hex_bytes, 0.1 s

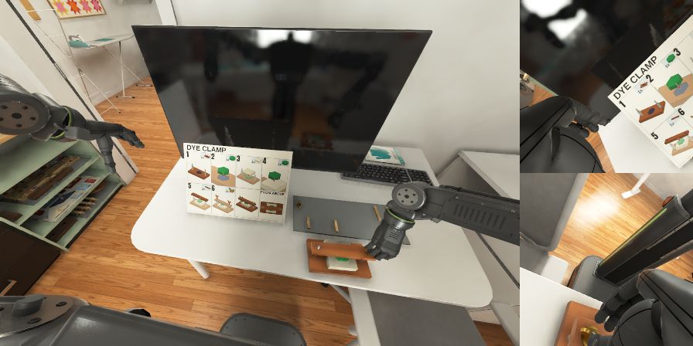R 362 537 201, 10 98 19, -45 21 -87, 12, tips 13 27 105, 18 51 105, 3 52 105, -11 52 102, -23 54 92. L -334 284 333, 0 100 0, -17 0 -99, 81, tips 13 10 103, 18 -89 104, 3 -90 105, -11 -90 102, -24 -88 86. Base. Camera 666, 0 72 70, 100 0 0

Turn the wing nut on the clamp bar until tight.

800800800800800800DA0800800800800800800800800800800800800800800800800800800800800800000800800800800800800800800800800800800800800800800800800
